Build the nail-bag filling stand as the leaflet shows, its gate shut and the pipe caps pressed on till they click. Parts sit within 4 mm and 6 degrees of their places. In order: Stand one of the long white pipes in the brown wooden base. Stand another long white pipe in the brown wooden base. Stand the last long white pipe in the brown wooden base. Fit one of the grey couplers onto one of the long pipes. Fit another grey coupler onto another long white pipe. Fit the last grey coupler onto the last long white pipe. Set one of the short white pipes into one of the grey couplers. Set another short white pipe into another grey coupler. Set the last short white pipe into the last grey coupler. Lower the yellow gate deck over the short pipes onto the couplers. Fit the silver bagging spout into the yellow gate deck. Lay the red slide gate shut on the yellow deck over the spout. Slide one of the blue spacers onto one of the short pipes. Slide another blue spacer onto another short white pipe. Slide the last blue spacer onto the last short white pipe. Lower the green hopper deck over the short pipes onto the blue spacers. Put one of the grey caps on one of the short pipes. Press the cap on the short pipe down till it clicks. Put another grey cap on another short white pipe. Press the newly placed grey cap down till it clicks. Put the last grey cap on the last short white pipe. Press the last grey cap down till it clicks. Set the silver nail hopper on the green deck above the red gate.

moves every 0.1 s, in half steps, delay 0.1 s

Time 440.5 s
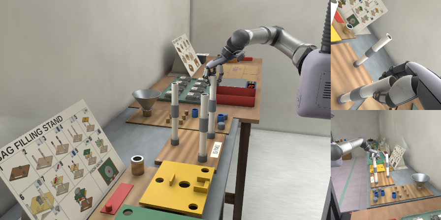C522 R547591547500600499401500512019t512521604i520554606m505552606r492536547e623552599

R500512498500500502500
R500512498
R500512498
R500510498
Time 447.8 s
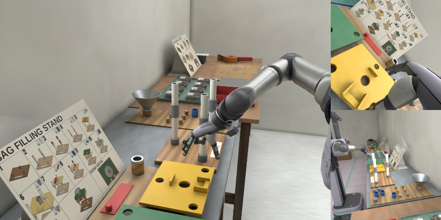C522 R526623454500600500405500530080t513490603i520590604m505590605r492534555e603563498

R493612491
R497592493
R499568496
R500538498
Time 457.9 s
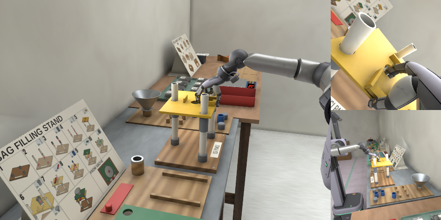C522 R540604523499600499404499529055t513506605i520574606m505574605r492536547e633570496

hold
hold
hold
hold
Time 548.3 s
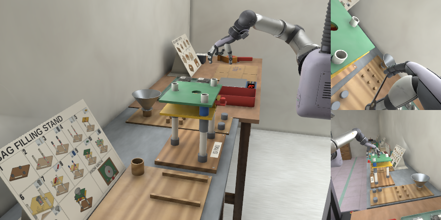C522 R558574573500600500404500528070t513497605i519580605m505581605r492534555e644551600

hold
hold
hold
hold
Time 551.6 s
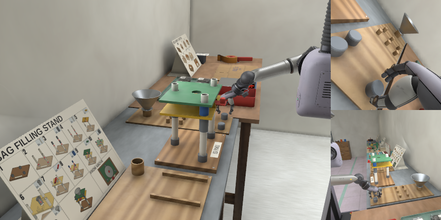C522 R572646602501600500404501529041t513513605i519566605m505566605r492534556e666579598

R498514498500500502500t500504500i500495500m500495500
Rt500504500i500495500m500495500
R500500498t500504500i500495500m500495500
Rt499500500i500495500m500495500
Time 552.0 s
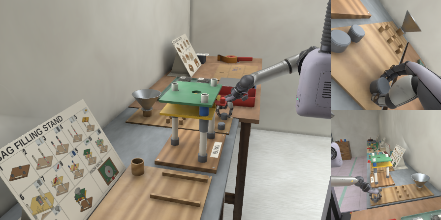C522 R572650602500600500404500529031t513517605i519560605m505560605r492534556e664578598

Rt500504499i500498499m500499499
Rt501510498i500497499m500497498r500500498
R500496498t501517497i500496499m500496498
R498480498t501515497i499494499m500494498r500500497
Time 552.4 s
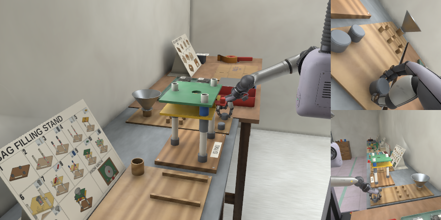C522 R572650602500600500404500529029t513517604i520559605m505558605r492534555e664579598

R498456498t501515497i499492498m500493498
R495424495502498500500t501512497i499492498r500500498
R492400489t501510498i499493499m500494499r500500498
R483384479500496500500i499494499m500495499r500500498
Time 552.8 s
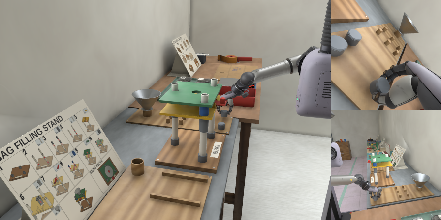C522 R572644602500600500404500529027t513519604i520559605m505558605r492534552e666580597

R474378470500494500500r500500498
R462378460r500500498
R455382450500494498500
R446390443500494498500r500501498
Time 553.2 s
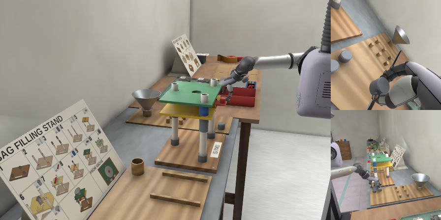C522 R568624598499600500404499527028t513518605i520559606m505558605r492534550e666579598

R441396436500494500500
R436404429500494500500
R433408427500494500500
R429414422500494500500r500501499
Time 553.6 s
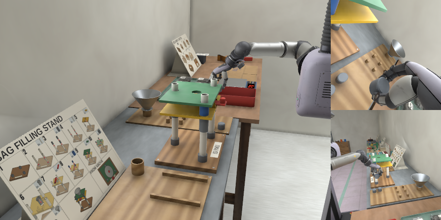C522 R559606588500600500403500523028t513518605i520559606m505558605r492535548e654567602

R428418420500494500500
R426422418
R424426415500494500500
R423430413
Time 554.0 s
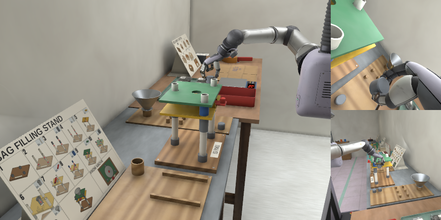C522 R547593575500600501402500520028t513518605i520559606m505558605r492536547e638551602

R421432413500494502500
R421436411500494502500
R419438410498494502500
R419442408500494500500
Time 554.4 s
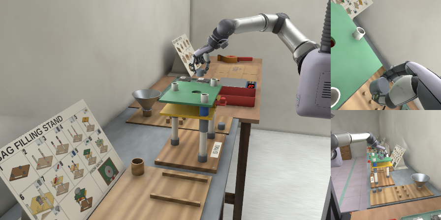C522 R533581561500600501402500517028t513518605i520559606m505558605r492536547e623537594

R417446408500494500500e410462431
R416452406500494500500e410472425
R416464406500494502500e413484424
R426488416
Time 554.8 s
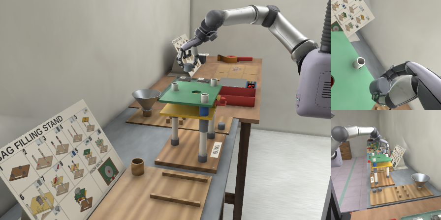C522 R519572546501600500401501514028t513518605i520559606m505558605r492536547e607529582

R440514430t501513497i499493498m500494498
R463534454t501514497i499492498m500493498
R481542477500500500500t501510498i500494498m500495498
R493532491i500494499
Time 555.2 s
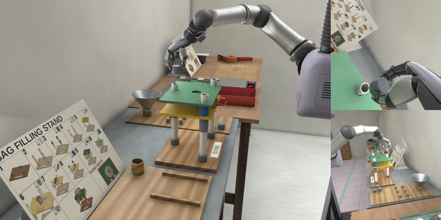C522 R508572534500600500401500512027t513518605i520558605m505558605r492536547e596528572

R500518498
Rt501511498
hold
hold
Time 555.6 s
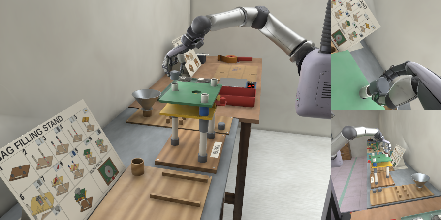C522 R507577533500600500401500512027t513518605i520558606m505558605r492536547e594529571

R502498498500500502500
R502502498499500504500
R504506501497500506500
R504510501
R504512501
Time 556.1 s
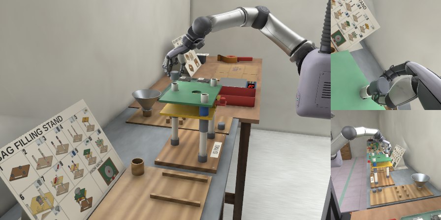C522 R508577533499600500401499512027t513518605i520558606m505558605r492536547e595529572

R502512498500500502500
R503514496
R501514496
R500514498
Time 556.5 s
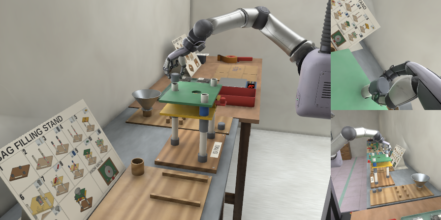C522 R508580533497600499401498512027t513518605i520558606m505558605r492536547e595530573

R500512498
R502512498e495508505
R502512498
R502512498
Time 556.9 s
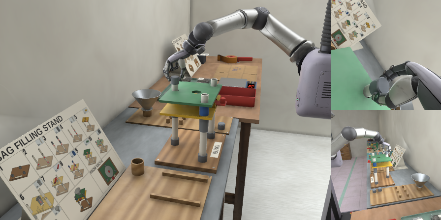C522 R508582533497600499401497512027t513518605i520558606m505558605r492536547e595531573

R500512498
R500512498
R500512498
R500512498
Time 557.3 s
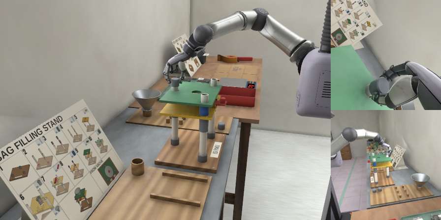C522 R508584533497600499401497512027t513518605i520558606m505558605r492536547e594532574

R500512498
R500512498
hold
R502504498
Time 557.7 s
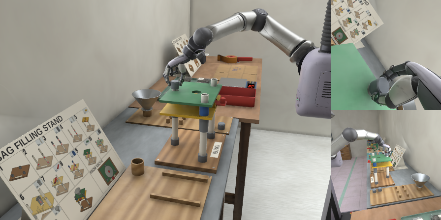C522 R508587533497600499401497512027t513518605i520558606m505558605r492536547e594532574

hold
hold
hold
hold
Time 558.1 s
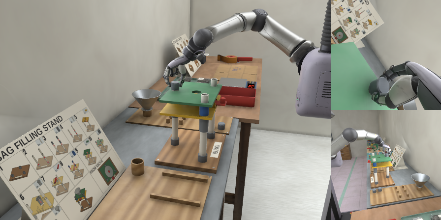C522 R508587534497600499401497512027t513518605i520558606m505558605r492536547e594532574

hold
R501500496
hold
hold
Rt502511498i498494498m500496499
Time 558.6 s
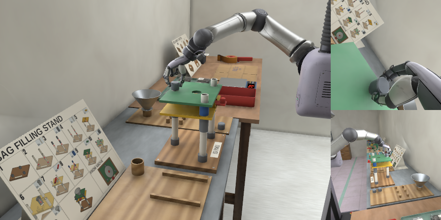C522 R508587533497600499401497512027t513518605i520558606m505558605r492536547e594532574

R502498498
hold
hold
Rt501510498
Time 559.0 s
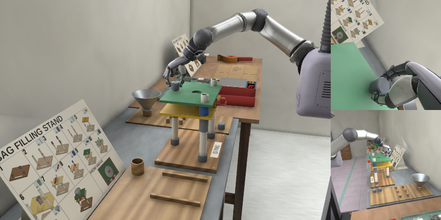C522 R508587533497600499401497512028t514518605i519559605m505558605r492536547e594532574

R500494498t500504500i500497500m500498500
R501482496500500498500t500499500i500501500m500501500
R501470496503500496500t500498500i500502500m500502500
R501462494t500498500i500503500m500503500
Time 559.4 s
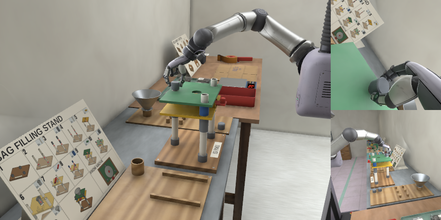C522 R508587533498600499401498512029t514517605i519559605m505558605r492536547e594532574

R501464494503500496500t500497500i500504500m500504500
R503474496t499497500i500504500m500506500r500499503
Rr500499504
Rr500499505
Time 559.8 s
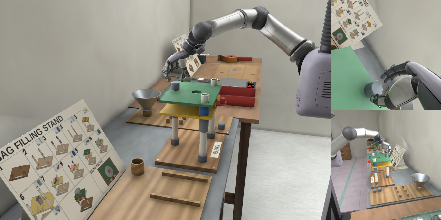C522 R508581533500600500401500512037t514514605i519563605m505563605r492535548e594530572

Ri501501500r500499505
Rt499500500r500499504
hold
Rt499510500i500492500m500491500
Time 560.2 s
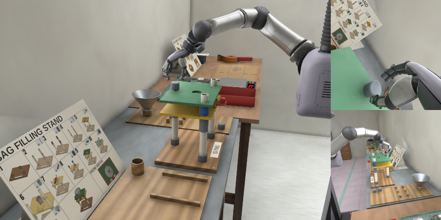C522 R508581533500600500401500512040t513513605i520565605m505566605r492534554e594530572

Rt500513500i500488500m500488500r500500501
Rt500513500i500488500m500487500
Rt500505500i500495500m500496500
Rt500506498i499497499m500497499r500500499
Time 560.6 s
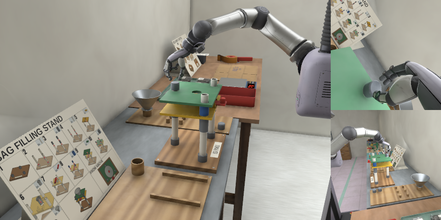C522 R508581533500600500401500512018t513524605i520555606m505555606r492534555e594530572

Rt500503500i500496500m500496500r500501500
Rt500503499i500498500m500497499r500501500
Rt501507498i500496499m500496498r500500499
Rt500501500i500499500m500499500r500499500
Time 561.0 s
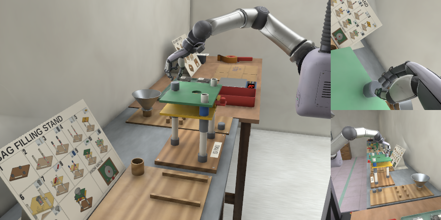C522 R508581533500600500401500512009t513528604i520551605m505551605r492534555e594530572

Rt500504499i499497499m500498500r500500499
Rt499498501i500499500m500499501r500500501
Rt500502500m500499500
Rt500498501
Rt500503499i500499500m500498499
R500502498t500498500i500501500m500501500
R500508498t500504499i500499500m500498500r500500499
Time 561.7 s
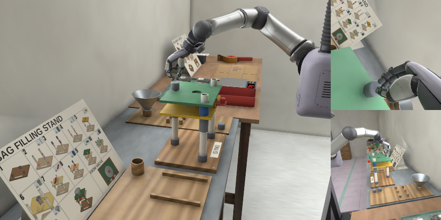C522 R508581533500600500401500512003t513532604i520548605m505548605r492534556e594530572

R500516498t501508498i499497499m500496499r500500497
R501520496t501512496i499495498m499494498e495512503
R501522496t499496502i500501501m500502501r500500501
R498522498t499493502
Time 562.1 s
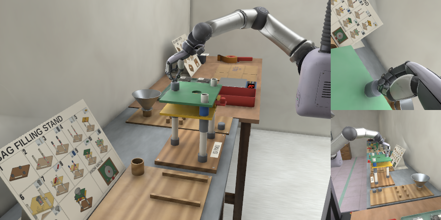C522 R508583533500600500401500512000t513538602i519546604m505545604r492534553e594530572

R498526500500500498500t499492502i501503502
R498528500t499492502i501504501m500504501
Rt499491503i501505502m500504502
Rt499491503i502506502
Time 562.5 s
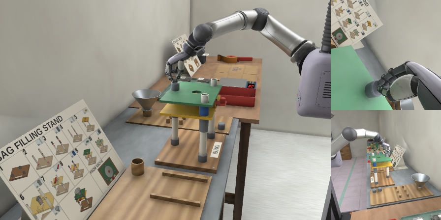C522 R508583533498600500401498512000t513536603i519545604m505546604r492534555e594531573

Rt499489503i502506502m501504502
Rt499488503i502507502
Rt499487503m501505502
Rt499486503i501507502
R498520500t499478502i502514502m500512502
R498500500t499467501i502525501m500523501
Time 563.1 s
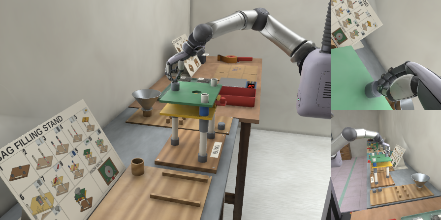C522 R508583533498600500401498512000t513535603i520546605m506547604r492534555e594531573

R502478502t500457497i502535498m500532499
R510456512500498498500t500461495i499526497
R530436527500494500500t500490498i498505499m500506499
R559444552500484500500t500510502i499494502m500495501e562498558
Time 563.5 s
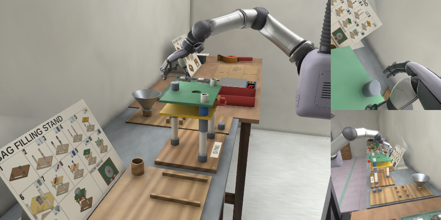C522 R508579534500600500401500512074t513492602i521579603m506578604r492534555e595530572

R582462573500476500500t500516503i500492502m500493501e584514582
R593482591500470500500e601532595
R596498596500470500500m500498500e607544592
R597514592500468500500e608556584
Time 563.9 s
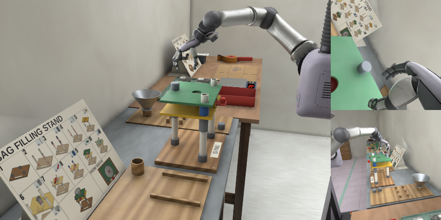C522 R521573547500600500400500498052t513507604i520571606m506572605r492534555e607531584

R596530588500468498500e606566573
R590550583500468498500e602576560
R581570577500468498500
R570590568500468500500
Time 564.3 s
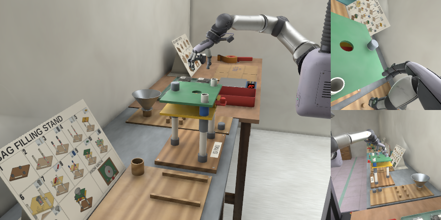C522 R537579562500600500402500480051t513508604i520571606m506571605r492534555e625542597

R558606556500468500500
R546618542502468500500
R536628532502468498500
R527632522502468498500
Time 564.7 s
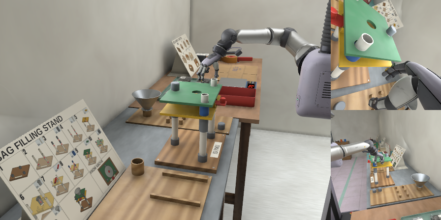C522 R547597572500600500407499462050t513508604i520571606m506571605r492534555e638555602

R520634517500468498500
R514636512500468500500
R509634509500472500500
R505632505500478500500
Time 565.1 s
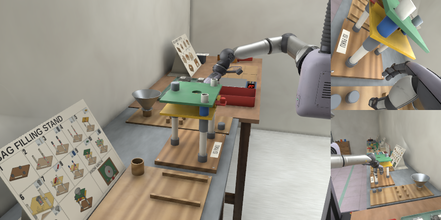C522 R550620575500600500416500445050t513508604i520571606m506571605r492534555e640561603

R504620503502486500500
R502596500502492500500
R502566498
R500536498
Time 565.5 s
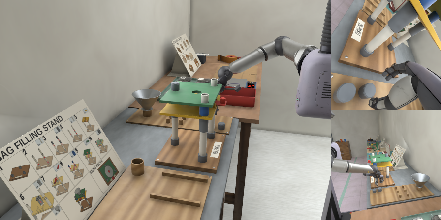C522 R551639576500600500421500439050t513508604i520571606m506571605r492534555e634564603

hold
R500502498
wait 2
R500514498t500505500i500495500m500495500e500512502
R500528498500500502500
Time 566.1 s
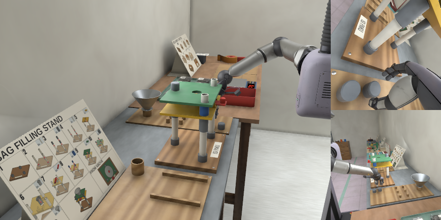C522 R551642576500600500421500438050t513508604i520571606m506571605r492534555e632565603

R500540498t500505500i500495500m500495500
R500540498t500504500i500495500m500495500
R500528498t500504500i500495500m500495500
Rt500504500i500494500m500495500
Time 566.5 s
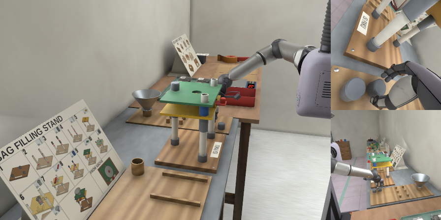C522 R551648576500600500421500438039t513513604i520565606m505565605r492534555e631568603

Rt500504500i500494500m500495500
Rt500504500i500494500m500495500
Rt500501500i500494500m500495500
Ri499498500m500499500
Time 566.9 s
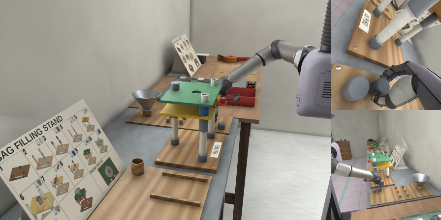C522 R551650576499600500421500438030t513517605i520559606m505559605r492534555e630568603

Rt500507499i499497499m500498499r500500499
R500496498t501514497i499495498m500496498r500500497
R500478498t501516497i499493498m500495498
R500454498
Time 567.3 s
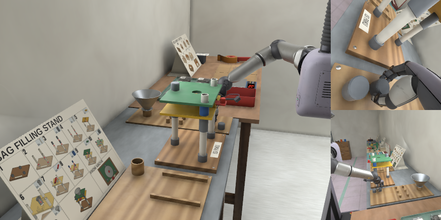C522 R551650576499600500421500438028t513517604i520557606m506558605r492534554e630568603

R499420496500506500500t501515497i499491498m499493498r500500498
R499394494500512500500r500500498
R499374492500518500500r500500498
R500366490500522500500
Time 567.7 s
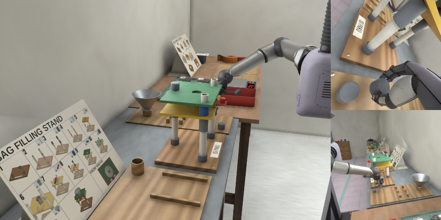C522 R551639575499600500420499441027t513518604i520557606m505558605r492534551e634565603

R498362486500524500500r500500498
R497362481500524500500
R494362475500524498500
R493364469500524498500r500501498e498476498
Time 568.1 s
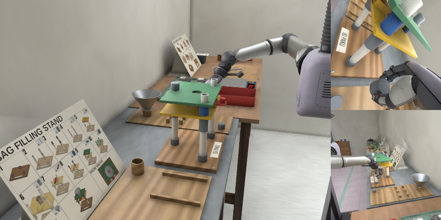C522 R550616574499600500412499452027t513518604i520557606m505557605r492534549e641561603

R490366460500524498500e486466496
R489370452500526500500
R487374441500526500500
R483382428500526500500r500501499
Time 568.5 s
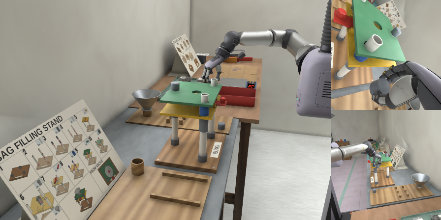C522 R549594568500600500406500465027t513518604i520557606m505557605r492535547e640555603

R479392414500524500500
R477404401500524500500
R475418389498524500500
R474434381498524500500
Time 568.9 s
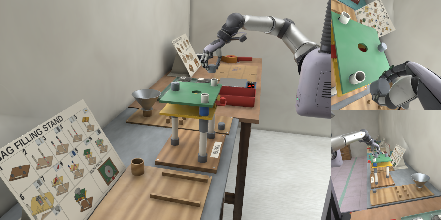C522 R546575555500600501402500479027t513518604i520557606m505557605r492536546e631543599

R471448374500526500500e428416432
R470460370500526502500e425422422
R468474366500526502500e423428411
R469484364500524502500
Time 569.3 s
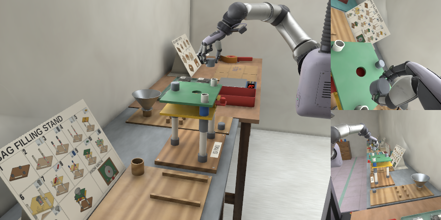C522 R541565535500600500400501493027t513518604i520557606m505557605r492536546e619528588

R469498364500524500500
R470512366500522500500
R472538380498518500500e433474398
R477558401e440494420
